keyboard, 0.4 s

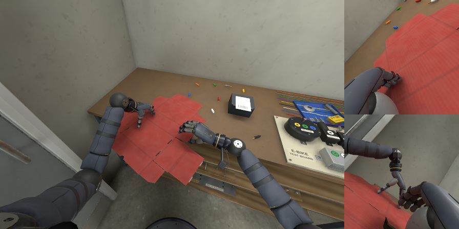R 60 513 371, -69 63 36, -56 -78 29, 49, tips 15 14 125, 21 78 125, 4 79 125, -12 79 122, -28 81 109. L -142 532 496, 1 100 2, -58 2 -82, 96, tips 15 13 123, 21 -106 124, 4 -106 125, -13 -107 122, -28 -104 102. Base. Head 8 45. Camera 1367, 0 71 71, 100 0 0

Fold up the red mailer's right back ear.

R> a44 r35 w35 k3 l5 x2 thumb 0 1 -1
